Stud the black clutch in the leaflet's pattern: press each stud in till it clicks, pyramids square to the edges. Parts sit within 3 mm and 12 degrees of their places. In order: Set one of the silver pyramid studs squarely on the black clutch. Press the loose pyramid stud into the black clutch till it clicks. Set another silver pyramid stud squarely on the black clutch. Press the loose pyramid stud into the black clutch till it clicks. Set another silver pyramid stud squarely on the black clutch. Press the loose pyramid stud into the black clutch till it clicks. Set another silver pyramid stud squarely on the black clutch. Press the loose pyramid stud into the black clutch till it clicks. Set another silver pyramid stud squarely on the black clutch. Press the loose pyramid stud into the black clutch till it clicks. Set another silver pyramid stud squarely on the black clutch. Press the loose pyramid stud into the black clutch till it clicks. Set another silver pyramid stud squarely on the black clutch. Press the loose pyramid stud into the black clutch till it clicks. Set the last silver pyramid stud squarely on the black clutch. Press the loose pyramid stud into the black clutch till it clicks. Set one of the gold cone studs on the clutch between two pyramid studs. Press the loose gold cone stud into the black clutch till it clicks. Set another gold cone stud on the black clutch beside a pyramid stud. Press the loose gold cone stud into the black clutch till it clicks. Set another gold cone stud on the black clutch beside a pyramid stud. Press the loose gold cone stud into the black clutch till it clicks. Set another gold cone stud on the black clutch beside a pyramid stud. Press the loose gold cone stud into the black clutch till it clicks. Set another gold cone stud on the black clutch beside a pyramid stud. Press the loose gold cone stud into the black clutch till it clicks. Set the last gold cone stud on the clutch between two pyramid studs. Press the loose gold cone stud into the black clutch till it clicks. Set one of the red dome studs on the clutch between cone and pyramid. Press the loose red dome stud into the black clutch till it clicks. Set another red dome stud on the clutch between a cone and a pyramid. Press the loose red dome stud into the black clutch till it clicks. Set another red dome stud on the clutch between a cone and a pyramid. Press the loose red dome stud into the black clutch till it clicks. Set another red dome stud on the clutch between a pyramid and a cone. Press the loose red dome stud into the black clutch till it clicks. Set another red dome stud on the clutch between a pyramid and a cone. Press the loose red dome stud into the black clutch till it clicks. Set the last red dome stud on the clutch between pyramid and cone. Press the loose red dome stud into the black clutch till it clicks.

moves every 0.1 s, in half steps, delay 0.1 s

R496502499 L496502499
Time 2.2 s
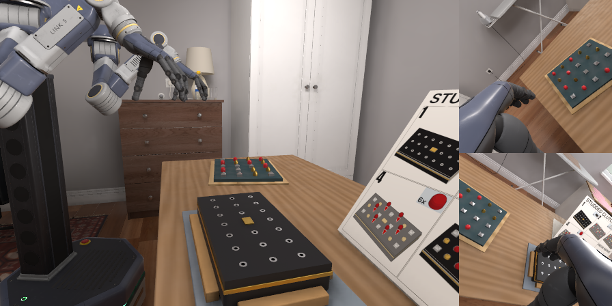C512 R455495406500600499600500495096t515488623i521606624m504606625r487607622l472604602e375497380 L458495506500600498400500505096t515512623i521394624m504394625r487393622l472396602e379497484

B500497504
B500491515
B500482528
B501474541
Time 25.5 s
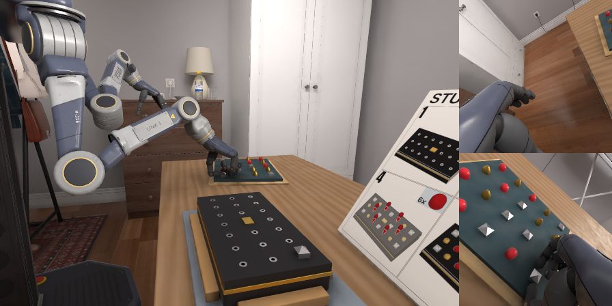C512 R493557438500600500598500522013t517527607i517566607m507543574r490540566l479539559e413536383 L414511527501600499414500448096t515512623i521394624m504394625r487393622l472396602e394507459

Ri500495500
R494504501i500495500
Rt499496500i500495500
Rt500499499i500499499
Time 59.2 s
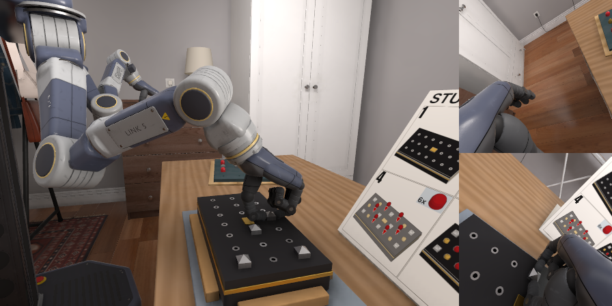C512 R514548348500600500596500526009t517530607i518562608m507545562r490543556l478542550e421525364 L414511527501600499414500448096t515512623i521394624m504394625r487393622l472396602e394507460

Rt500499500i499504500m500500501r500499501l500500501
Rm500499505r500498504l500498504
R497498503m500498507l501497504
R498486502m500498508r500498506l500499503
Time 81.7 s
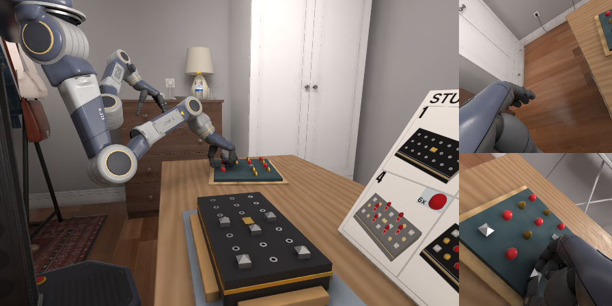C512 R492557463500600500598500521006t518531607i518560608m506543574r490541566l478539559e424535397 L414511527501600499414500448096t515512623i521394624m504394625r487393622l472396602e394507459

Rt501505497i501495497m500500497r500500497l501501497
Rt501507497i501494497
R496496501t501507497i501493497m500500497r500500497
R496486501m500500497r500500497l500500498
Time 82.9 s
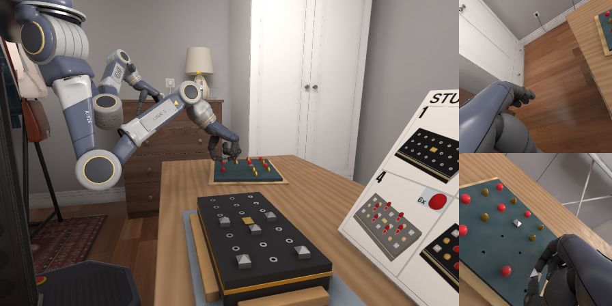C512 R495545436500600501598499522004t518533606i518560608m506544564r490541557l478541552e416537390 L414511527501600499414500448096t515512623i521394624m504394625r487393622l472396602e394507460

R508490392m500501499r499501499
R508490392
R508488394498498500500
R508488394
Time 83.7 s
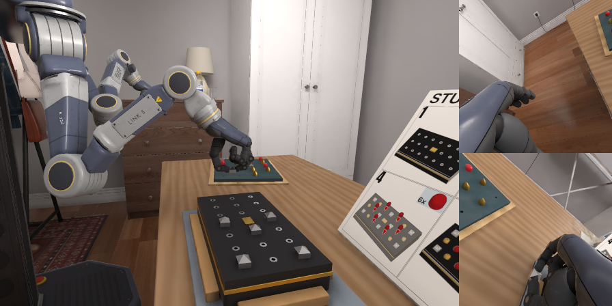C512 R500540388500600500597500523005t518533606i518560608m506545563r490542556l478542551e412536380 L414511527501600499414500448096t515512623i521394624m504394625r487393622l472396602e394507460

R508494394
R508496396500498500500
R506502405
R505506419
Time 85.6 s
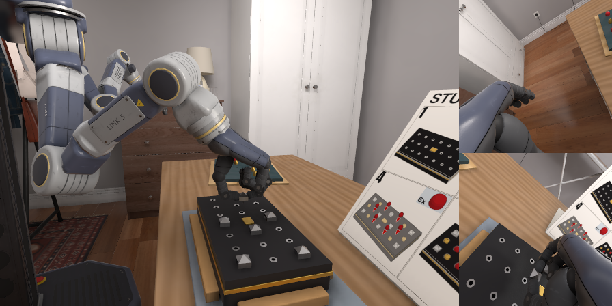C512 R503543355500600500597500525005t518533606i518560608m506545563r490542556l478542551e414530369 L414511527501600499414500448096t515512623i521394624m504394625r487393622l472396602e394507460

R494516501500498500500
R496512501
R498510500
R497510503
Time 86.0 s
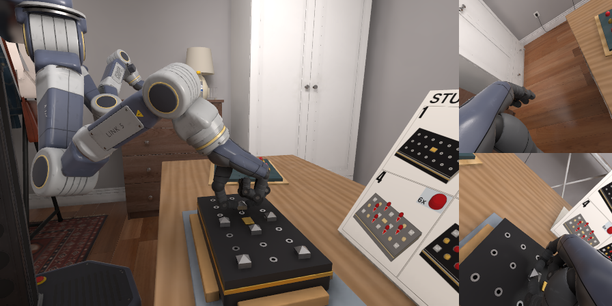C512 R503546355500600500596500527005t518533606i518560608m506545563r490542556l478542551e413531370 L414511527501600499414500448096t515512623i521394624m504394625r487393622l472396602e394507460

R497508503
R496504501
R496502501
hold
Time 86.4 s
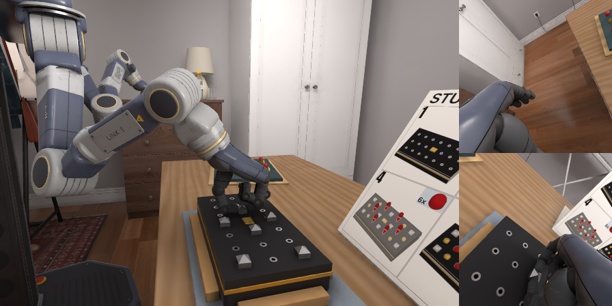C512 R503548355500600500596500527004t518533606i518560608m506545563r490542556l478542551e413532371 L414511527501600499414500448096t515512623i521394624m504394625r487393622l472396602e394507460

hold
Rt500503499i501496498
Rt499500500i500499500
Rt500498500i500501500
Rt500497500i499503500
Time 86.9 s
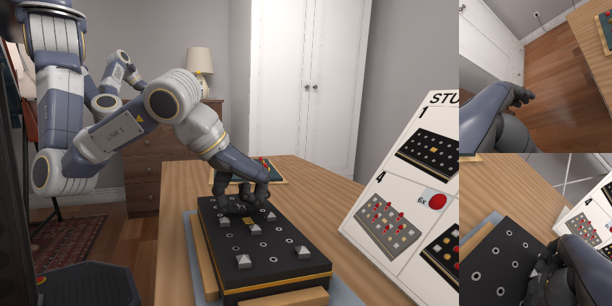C512 R503548355500600500596500527005t518532607i518560608m506545563r490542556l478542551e413532371 L414511527501600499414500448096t515512623i521394624m504394625r487393622l472396602e394507460

Rt500496501i499504500
Rt500497500
Rt500499500i500503500m500499504r500499502l500499502
Rm500499506r500499504l500499503
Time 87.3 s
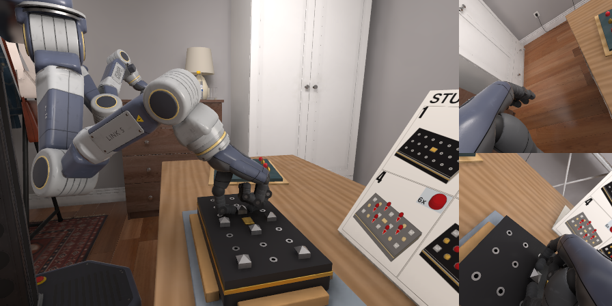C512 R503548355500600500596500527011t518528607i518564608m506544563r490542557l478541552e413532371 L414511527501600499414500448096t515512623i521394624m504394625r487393622l472396602e394507460

R498492500m500500507l501497504
R500478502m500500506r500499506l501499505
R500474502m500500505l500500503
Rm500500504r500500504l500500503
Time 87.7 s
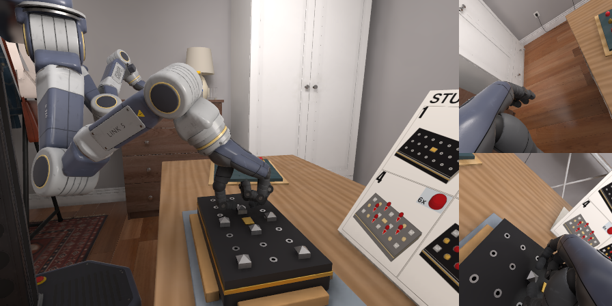C512 R503545355500600500596500527011t518529607i518565608m506544572r490540563l478540557e414531369 L414511527501600499414500448096t515512623i521394624m504394625r487393622l472396602e394507460

Rr500500502
R496500501r500500502
Rl501500501
hold
Rt500504500i500496500
Rt500505500i500495500
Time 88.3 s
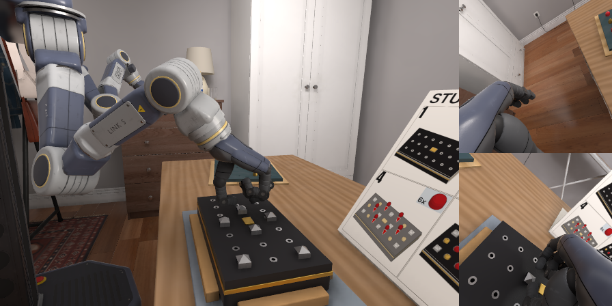C512 R503544355500600500596500527011t518529607i518565608m506544574r490540566l479539559e414531369 L414511527501600499414500448096t515512623i521394624m504394625r487393622l472396602e394507460

Ri501495500
Ri501495500
Rt500501500i501495500
Rt500501500i500495500
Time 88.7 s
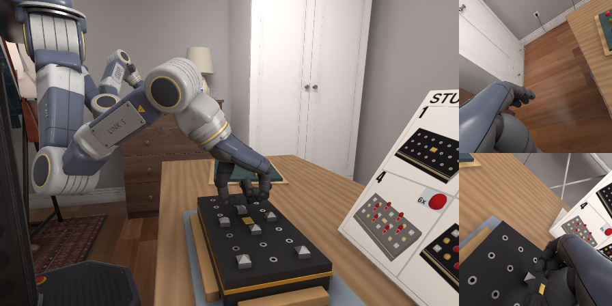C512 R503544355500600500596500527003t518534607i519559608m506544574r490540566l479539559e414531369 L414511527501600499414500448096t515512623i521394624m504394625r487393622l472396602e394507460

Rt500502500i500495500
Rt500503500i501495500
Rt500503500i501495500
Rt500504499
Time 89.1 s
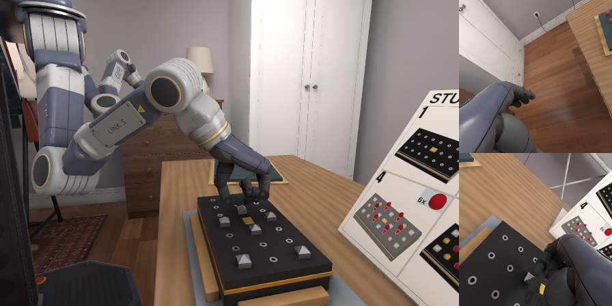C512 R503544355500600500596500527000t518536607i520552608m506544574r490540566l479539559e414531369 L414511527501600499414500448096t515512623i521394624m504394625r487393622l472396602e394507460

hold
R496506501t500504500
R496516501t500504500i500500499
R496526501t500504500
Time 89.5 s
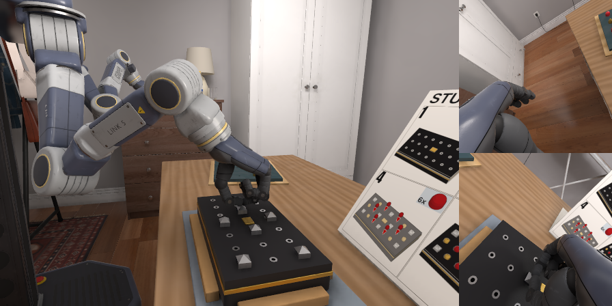C512 R503545355500600500596500527000t518539606i520552608m506544574r490540566l479539559e414531370 L414511527501600499414500448096t515512623i521394624m504394625r487393622l472396602e394507460

R496538501t500503498i500495497
R498548500m500500499r500500498l500500499
R498552500i501494499m500500498
R496552501
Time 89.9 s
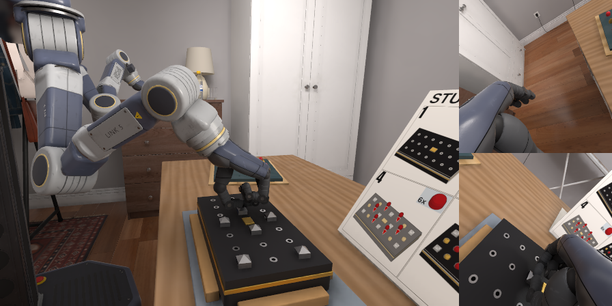C512 R503547355502600500596498526000t518538602i520552604m506544573r490540565l479539558e413532371 L413511527501600499414501448096t515512623i521394624m504394625r487393622l472396602e394507459

hold
hold
R496520501t500504501i500496501m500500499r500500499l500500499
R498496502t500501501i500498501m500500499l500500499
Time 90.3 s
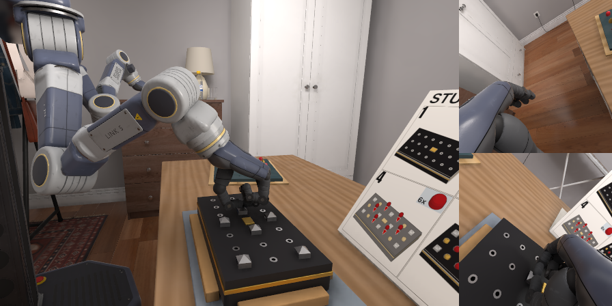C512 R503547355501600500596499526000t518538602i520552605m506544572r490540564l479539558e414531370 L414511527501600499414500448096t515512623i521394624m504394625r487393622l472396602e394507459

R499482506t500499499i500501499m500500501r500500501l500500501
R497474515t500498499i500503499m500500501r500500501l500500501
R498476546500498498500t499490502i498513501m500500502
R504486575t500491504i498514503r500500501l501500501e512498508
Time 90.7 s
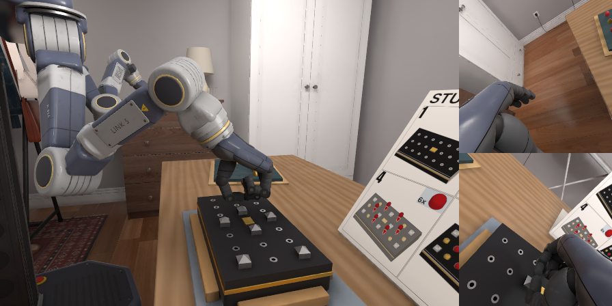C512 R504543359500600500596500527000t518535603i520555605m506544573r490540565l478539558e415531370 L414511526501600499414500448096t515512623i521394624m504394625r487393622l472396602e395507460

R508496592500498500500t500493503
R511500598500498500500t500497502i499505502m500500501
R510502602500498500500i499502501
R510500602500498500500
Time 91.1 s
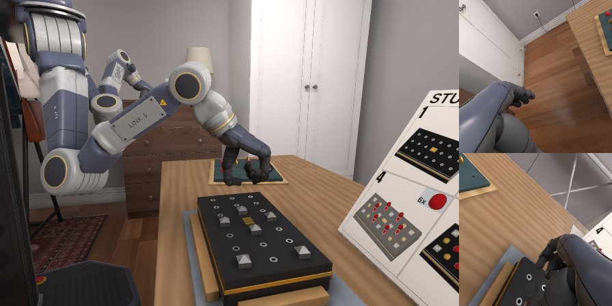C512 R507542380500600500596500528012t518528606i518566608m506544574r490540566l479539559e416533376 L414511527501600499414500448096t515512623i521394624m504394625r487393622l472396602e394507460

R508502603
R508504603500498498500t500499500i500501500
R510508602500496498500
R509510600
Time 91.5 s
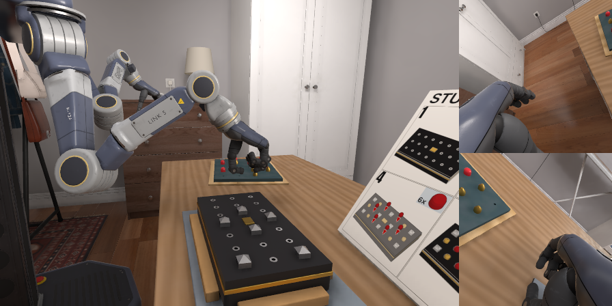C512 R510543403500600500595500530014t518527606i517567608m506544574r490540566l479539559e420534381 L414511527501600499414500448096t515512623i521394624m504394625r487393622l472396602e394507460

R509510600502498500500e537488510
R509512600
R509512600500498500500
R508512603
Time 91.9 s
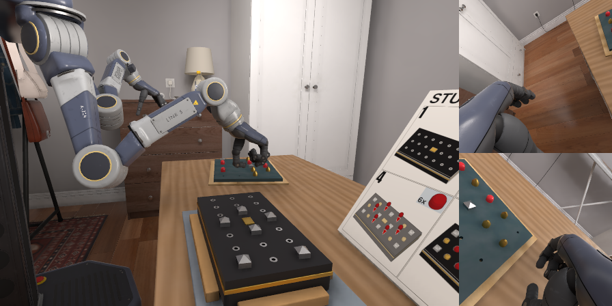C512 R513546426500600500595500531014t518527606i517567608m506544574r490540566l479539559e426532385 L414511527501600499414500448096t515512623i521394624m504394625r487393622l472396602e394507460

R509510600500498498500
R509510600
R509512598502498500500
R508514594502496500500
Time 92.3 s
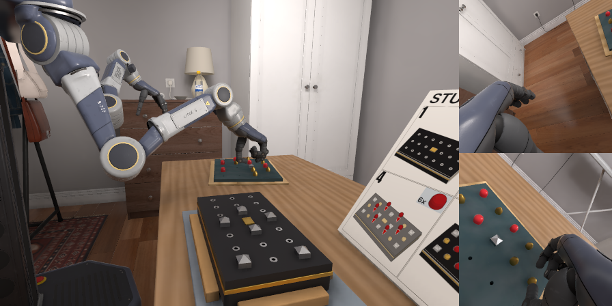C512 R515548448500600500595500533014t518527606i517567608m506544574r490540566l479539559e435529392 L414511527501600499414500448096t515512623i521394624m504394625r487393622l472396602e394507460

R505514579e541476530
R503512563500498498500e534478523
R501510543
R498508529
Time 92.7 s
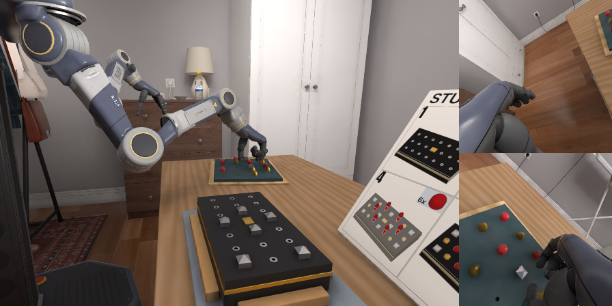C512 R517551462500600500594500534014t518527606i517567608m506544574r490540566l479539559e441525398 L414511527501600499414500448096t515512623i521394624m504394625r487393622l472396602e394507460

R499504513
R497502503
hold
R496500501500498500500
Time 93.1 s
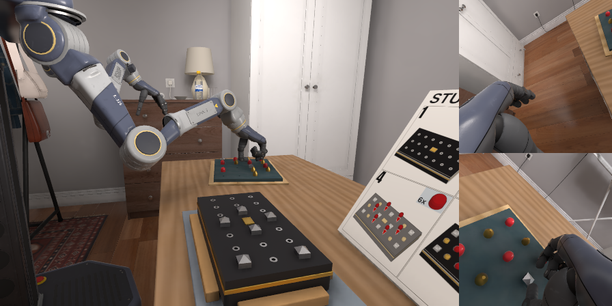C512 R517552464500600500594500534014t518527606i517567608m506544574r490540566l479539559e442525399 L414511527501600499414500448096t515512623i521394624m504394625r487393622l472396602e394507459

hold
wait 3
R496502499
R495502497
hold
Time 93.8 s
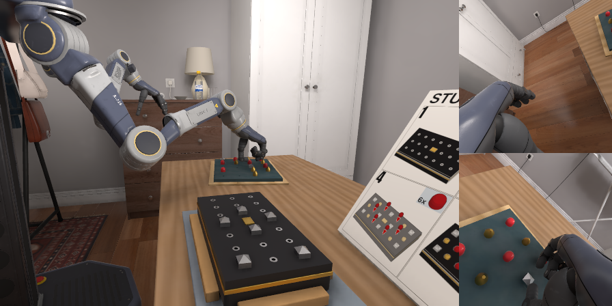C512 R517552464500600500594500535014t518527606i517567608m506544574r490540566l479539559e441525399 L414511527501600499414500448096t515512623i521394624m504394625r487393622l472396602e394507460

hold
hold
R497514503
R497526503
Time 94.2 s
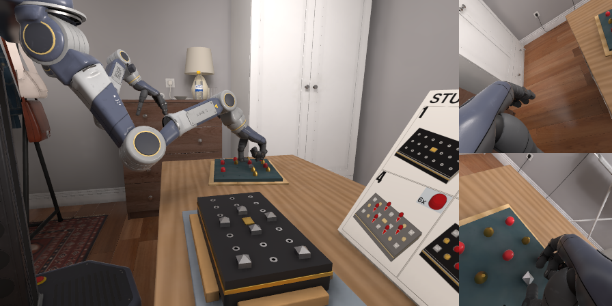C512 R517552464500600500594500535014t518527606i517567608m506544574r490540566l479539559e441525398 L414511527501600499414500448096t515512623i521394624m504394625r487393622l472396602e394507460

R494528501
R496520501
R496510499
hold
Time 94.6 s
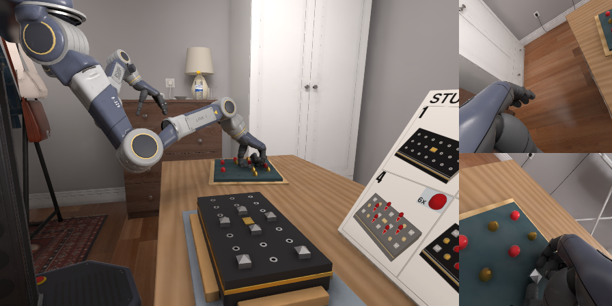C512 R517557464500600500594500535014t518527606i517567607m506544574r490540566l479539559e439527399 L414511527501600499414500448096t515512623i521394624m504394625r487393622l472396602e394507460

R496502501
hold
Rt500504500i500496501
hold
Rt500504500i500496500
Rt500503500i501495500
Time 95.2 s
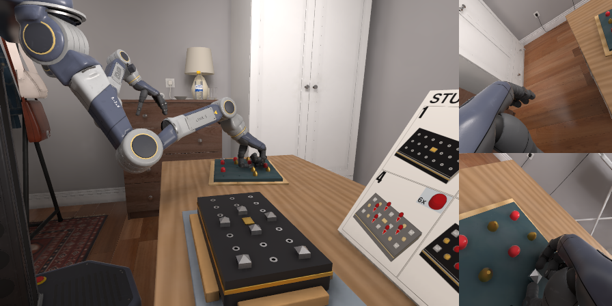C512 R517557464500600500594500535009t518530606i518564608m506544574r490540566l479539559e440527399 L414511527501600499414500448096t515512623i521394624m504394625r487393622l472396602e394507460

Ri501495500
Rt500497500
Rt500499500i500499500
Rt500503498i500498498m500500498r500500499l500500499
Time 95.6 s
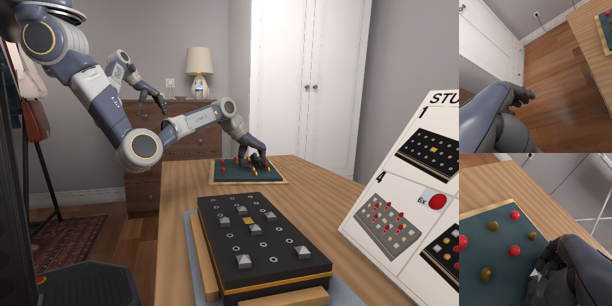C512 R517557464500600500594500535007t517530606i518560608m506544574r490540566l479539559e440527399 L414511527501600499414500448096t515512623i521394624m504394625r487393622l472396602e394507460

Rt501507497i501495497m500500497r500500497l500500497
Rt501507497i501494497m500500497
Rt501507498i501493498m500500497r500500497
R496492501m500500497r500500497l501501498
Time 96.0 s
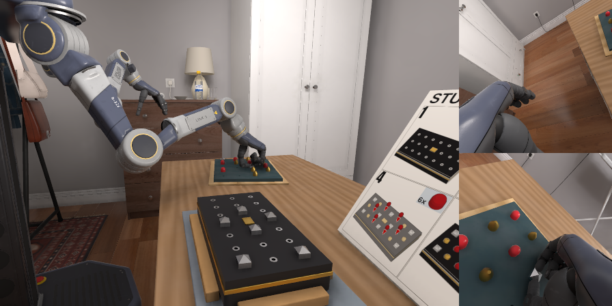C512 R517557464500600500594500535005t517532606i519560607m507544571r490540563l479539557e439527399 L414511527501600499414500448096t515512623i521394624m504394625r487393622l472396602e394507460

R496480499i501492497m500500497l501501498
R496462493t501507497m500500497r500500497l501501498
R494454481500502500500t501508496m500500497r500500497l500500498
R492464453
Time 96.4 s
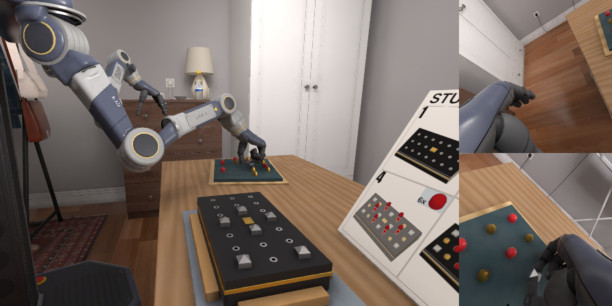C512 R517551463500600500594500535004t517532607i518559607m507544567r490540560l479540554e441526398 L414511527501600499414500448096t515512623i521394624m504394625r487393622l472396602e394507460

R489478422500502500500m500500497r500501498l500500498
R488486404500504500500e476510456
R486486399
R486488399498502500500i502492496m500501498r500501499l500501499
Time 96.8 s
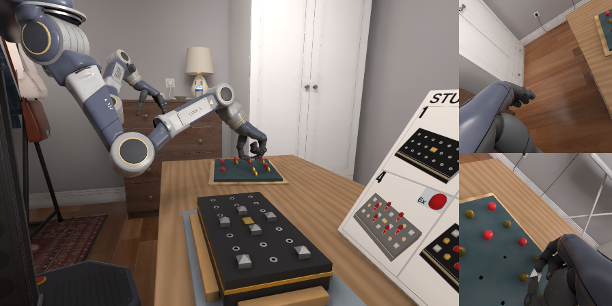C512 R515546445500600501595499532004t517532607i518559608m507544564r490541558l479540552e434529389 L414511527501600499414500448096t515512623i521394624m504394625r487393622l472396602e394507459

R486488399498504500500
R486488399
R488488398500504500500r499501499l500501499
R486488399
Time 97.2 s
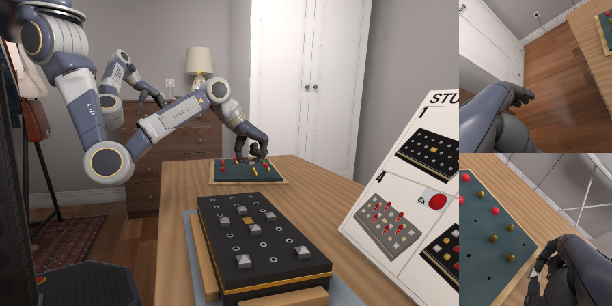C512 R513544425501600500595499530005t517533606i519559608m507545563r490541557l478541551e427532385 L414511527501600499414500448096t515512623i521394624m504394625r487393622l472396602e394507460

R486488399500502500500
R488488398498504500500e495492466
R488488398498504502500
R487490401
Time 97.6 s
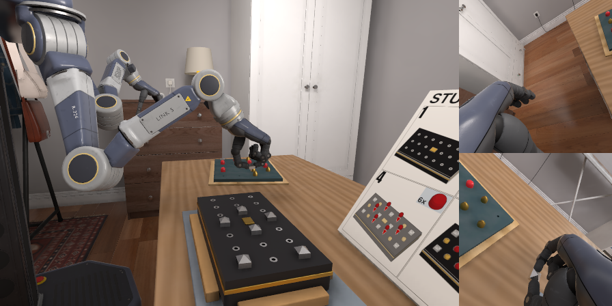C512 R511541399501600500596499527005t517533606i519559608m507545562r490542556l478542551e421532378 L414511527501600499414500448096t515512623i521394624m504394625r487393622l472396602e394507460

R488492404500504500500
R489500419
R490508437500504500500
R493512457
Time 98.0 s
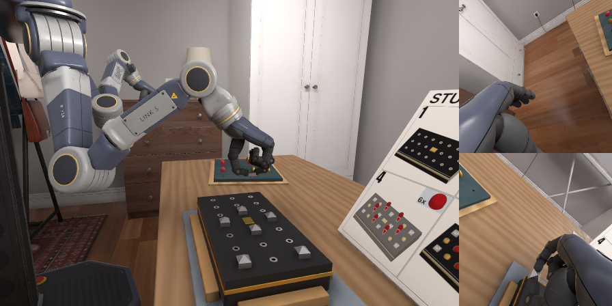C512 R509540379500600500597500525005t517533606i519559608m507545562r490542556l478542551e418532374 L414511527501600499414500448096t515512623i521394624m504394625r487393622l472396602e395507460

R495512475
R496508489
hold
hold
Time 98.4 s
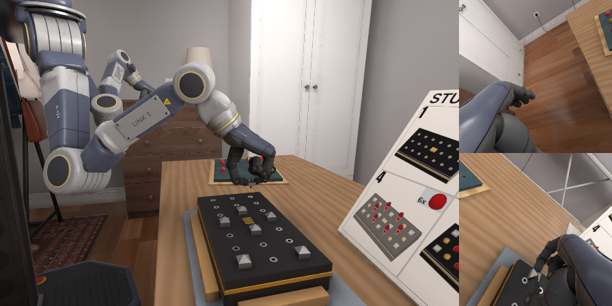C512 R508542374500600501597500524005t517533606i519559608m507545562r490542556l478542551e417532374 L414511527501600499414500448096t515512623i521394624m504394625r487393622l472396602e395507460

hold
hold
R497498503
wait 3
R496510501500502500500
R496520501
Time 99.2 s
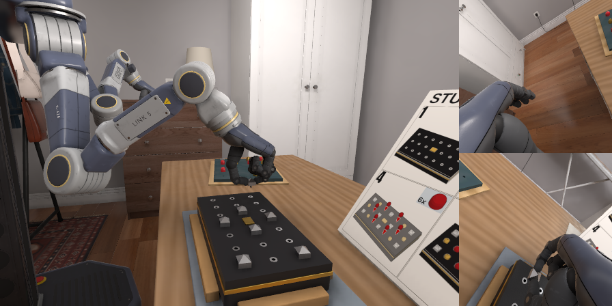C512 R508542374500600500597500523005t517533606i519559608m507545562r490542556l478542551e417532374 L414511527501600499414500448096t515512623i521394624m504394625r487393622l472396602e394507460

R496520501
R496514499
R496512501
R496510501
